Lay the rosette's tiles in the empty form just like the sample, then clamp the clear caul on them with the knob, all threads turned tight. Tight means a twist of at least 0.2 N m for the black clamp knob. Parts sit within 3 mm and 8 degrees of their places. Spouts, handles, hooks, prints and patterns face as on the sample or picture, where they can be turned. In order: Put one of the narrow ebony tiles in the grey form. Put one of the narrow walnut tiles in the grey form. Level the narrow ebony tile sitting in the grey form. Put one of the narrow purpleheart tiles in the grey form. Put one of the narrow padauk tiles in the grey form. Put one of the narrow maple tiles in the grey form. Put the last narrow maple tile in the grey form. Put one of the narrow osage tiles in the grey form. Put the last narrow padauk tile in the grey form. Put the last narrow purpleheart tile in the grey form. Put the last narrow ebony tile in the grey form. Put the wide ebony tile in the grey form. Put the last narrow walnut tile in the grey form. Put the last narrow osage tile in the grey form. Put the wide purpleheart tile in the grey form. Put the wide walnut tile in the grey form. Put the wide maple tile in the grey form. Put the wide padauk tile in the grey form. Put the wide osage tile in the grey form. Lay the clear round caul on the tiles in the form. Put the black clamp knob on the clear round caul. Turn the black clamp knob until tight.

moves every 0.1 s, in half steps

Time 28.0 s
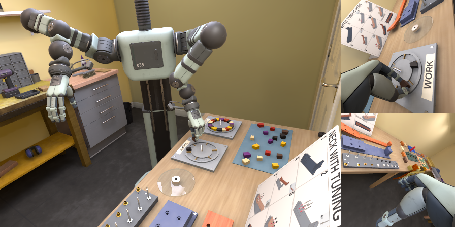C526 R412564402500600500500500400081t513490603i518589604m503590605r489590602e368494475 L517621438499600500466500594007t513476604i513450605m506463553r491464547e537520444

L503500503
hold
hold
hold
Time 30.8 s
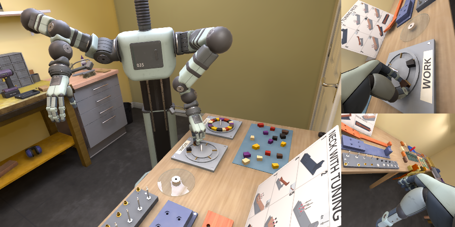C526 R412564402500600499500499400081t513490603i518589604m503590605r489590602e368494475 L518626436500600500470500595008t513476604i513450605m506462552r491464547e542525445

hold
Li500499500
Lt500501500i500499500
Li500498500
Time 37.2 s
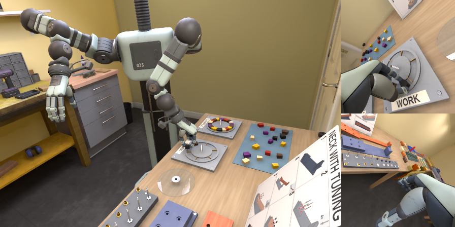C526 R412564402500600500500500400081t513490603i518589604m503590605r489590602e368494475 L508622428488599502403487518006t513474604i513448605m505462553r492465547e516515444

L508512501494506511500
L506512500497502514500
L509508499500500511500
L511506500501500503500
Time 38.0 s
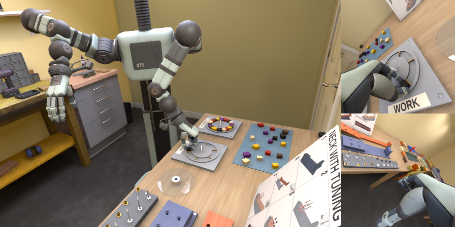C526 R412564402500600499500499400081t513490603i518589604m503590605r489590602e368494475 L510625427490600499403491521007t513475604i513449605m505462553r492465547e514518444

L500504500498500495500
hold
hold
hold
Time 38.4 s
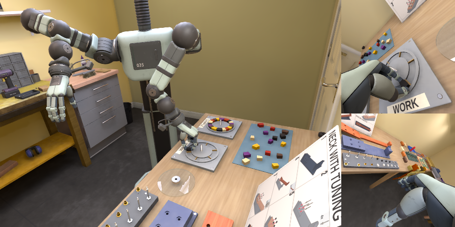C526 R412564402500600499500499400081t513490603i518589604m503590605r489590602e368494475 L509625427492600498403493522007t513475604i513449605m505462553r492465547e512519444

L502500501
hold
hold
hold
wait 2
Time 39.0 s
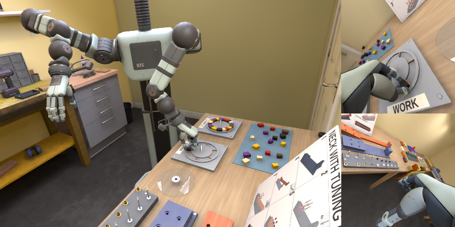C526 R412564402500600499500499400081t513490603i518589604m503590605r489590602e368494475 L509625427492600498403493522007t513475604i513449605m505462553r492465547e512519444

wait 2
Lt503485496i502512496r500499500
Lt501493498i501506498
Lt499500500i500499500r500501500
Lt500501500r500501500
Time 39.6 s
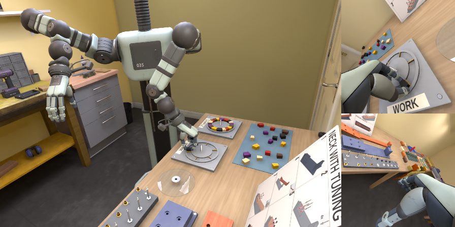C526 R412564402500600499500499400081t513490603i518589604m503590605r489590602e368494475 L509625427492600498403493522008t513476605i513449605m505462553r492464547e512519444

Li500499500
Lt500500499i500499500
Lt500501500i500498500
Lt500505500i500493500m500500501r500500501
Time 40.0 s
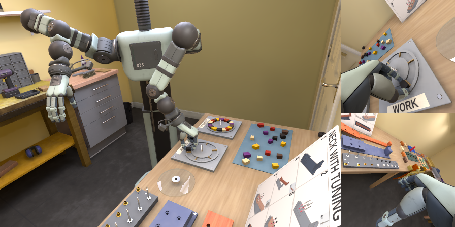C526 R412564402500600500500500400081t513490603i518589604m503590605r489590602e368494475 L509625427492600498403493522010t513478604i513448605m505462553r492465547e512519444

Lt500505500i500491500m500500502r500501504
Lt500503500i499490501m500501506r500500505
Li499492501m500501506r500501505
Lt500499500i499493501m500501506r500501505
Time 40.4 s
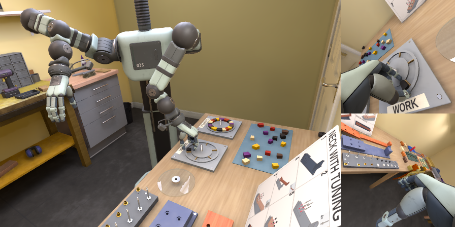C526 R412564402500600499500499400081t513490603i518589604m503590605r489590602e368494475 L509625427493600498403493522017t513482605i513441605m505463558r492465552e512518444

L503500503m500500504
Lm500500502
Lm500500501
L503490503i500498500m500500501
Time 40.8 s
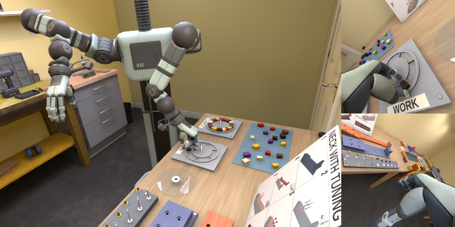C526 R412564402500600499500499400081t513490603i518589604m503590605r489590602e368494475 L510625427493600498403493522018t513481605i512437605m505464562r492467555e512518444

L506474502
L520452503500494500500i500503500
L541432504501486498500i500504500
L566430507501476498500
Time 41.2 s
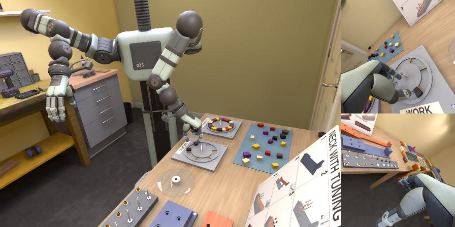C526 R412564402500600500500500400081t513490603i518589604m503590605r489590602e368494475 L515614427493600498401494515017t513481605i513439605m505464562r492467555e517510446

L586444510501470498500
L598462511501466498500i500501500
L603478510503464499500
L605490509503464497500
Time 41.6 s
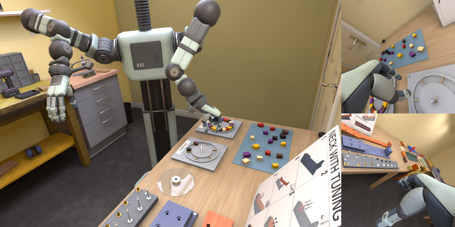C526 R412564402500600499500499400081t513490603i518589604m503590605r489590602e368494475 L536607429495600498401495489017t513481605i513440605m505464562r492467555e532503449

L607498510501464496500
L605504509501466496500
L605510511501466498500e564520511
L605516511501466498500e562528510
